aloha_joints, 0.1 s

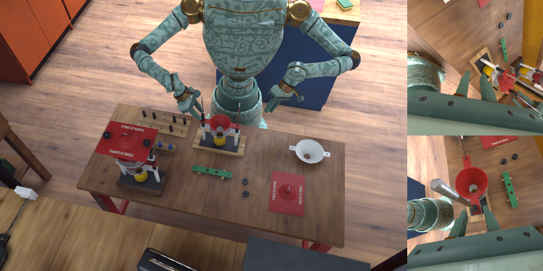R joints 68 51 -59 104 -114 88 -63, 500 -172 212, 7 52 -85, 99 -14 0, 36. L joints 60 55 -61 129 86 -81 -52, 441 139 195, 32 -43 -84, 50 -68 54, 24. Torso joints 306. Base. Camera 1405 -39 1365, -56 -8 -82, -9 100 -3
[1.044, 0.953, -1.066, 2.258, 1.504, -1.420, -0.909, 0.21, 1.180, 0.887, -1.029, 1.812, -1.995, 1.542, -1.091, 0.33, 0.306, 0.000, 0.000, 0.000]

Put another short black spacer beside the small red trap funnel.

[1.044, 0.952, -1.066, 2.257, 1.504, -1.420, -0.910, 0.21, 1.192, 0.935, -1.020, 1.811, -1.950, 1.571, -1.167, 0.33, 0.306, 0.000, 0.000, 0.000]
